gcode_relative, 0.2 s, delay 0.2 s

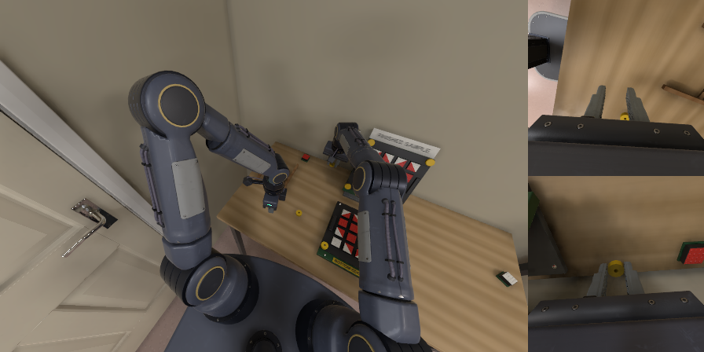R 707 -64 867, 17 -3 -99, 15 99 -1, 25. L 367 122 908, -1 0 -100, 99 14 -1, 32. Base. Camera 43 28 1546, 56 22 -80, 37 -93 0

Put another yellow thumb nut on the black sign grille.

T1 G91 G1 X-46.5 Y-4.3 Z5.9 A0.0 B0.0 C0.0 S14.9
